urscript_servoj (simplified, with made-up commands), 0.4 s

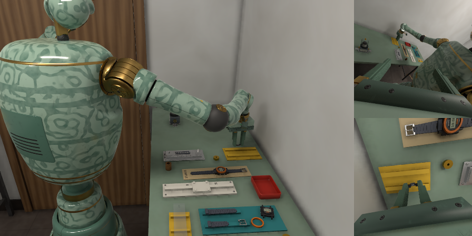R joints 38 59 -32 71 96 -103 -5, 460 -530 863, 1 -1 -100, -59 81 -1, 24. L joints 36 64 -7 118 -68 94 -55, 350 212 1220, -12 -95 -30, -92 -1 39, 110. Torso joints 361. Base. Camera -622 -736 1499, 82 38 -43, 43 -90 0
right: servoj([0.6699, 1.0235, -0.5662, 1.2428, 1.6703, -1.7913, -0.0849])
right: rq_move(199)
left: servoj([0.6345, 1.1116, -0.1265, 2.0522, -1.1871, 1.6487, -0.9601])
left: rq_move(0)
set_torso([0.361])
set_base([0.000, 0.000, 0.0000])

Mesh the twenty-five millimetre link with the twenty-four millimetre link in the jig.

right: servoj([0.5345, 1.1043, -0.5682, 1.5468, 1.7033, -1.7701, -0.2887])
right: rq_move(206)
left: servoj([0.6337, 1.1119, -0.1255, 2.0534, -1.1870, 1.6477, -0.9589])
